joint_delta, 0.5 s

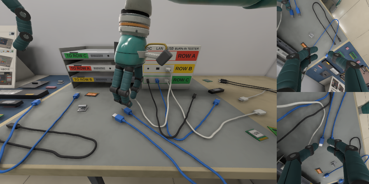R joints 95 36 -70 106 82 -86 -64, 411 25 61, 0 10 -99, -89 45 5, 23, tips 0 -21 145, 12 19 146, -12 18 147. L joints 98 87 -59 133 101 -92 24, 379 245 197, 10 3 -99, -69 73 -4, 26, tips 0 22 146, 12 -21 146, -12 -21 146. Torso joints 434. Base. Head 0 29. Camera 194 0 197, 88 0 -48, 0 -100 0

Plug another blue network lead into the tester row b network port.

R474493481503456517563501t500500500i500501500m500501500 L500500500500500500500501t500501500i500500500m500500500 E499500
